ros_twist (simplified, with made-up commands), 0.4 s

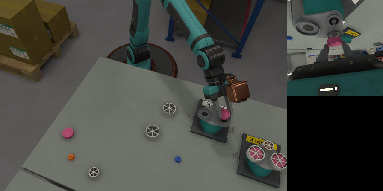R 720 432 113, 59 38 -71, -55 84 0, 42. Camera 1244 164 884, -59 -6 -80, -11 99 0

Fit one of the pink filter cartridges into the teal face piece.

twist: {linear: {x: 0.005, y: 0.011, z: -0.012}, angular: {x: 0.00, y: 0.00, z: 0.01}}
gripper: {position: 0.033}
